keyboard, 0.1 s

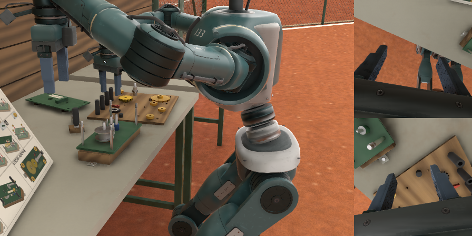R -224 431 1406, 0 100 1, -83 0 56, 55. L -247 242 848, 0 100 0, 6 0 100, 80. Base. Camera 559, 1 35 94, 100 -2 0

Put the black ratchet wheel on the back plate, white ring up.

R> a1 f2 w21 e3
